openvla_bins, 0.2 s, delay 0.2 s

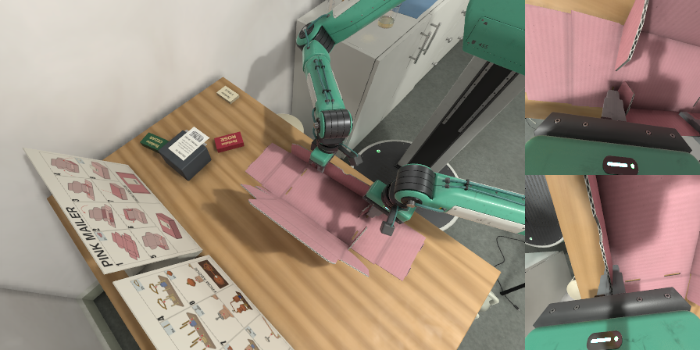R 190 -25 857, 5 50 87, -62 69 -36, 3. L 314 107 765, -5 41 91, -78 -58 22, 0. Base. Camera 770, -6 -49 -87

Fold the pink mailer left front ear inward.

128 128 128 128 128 128 0 126 118 134 128 128 128 0 128 128 128
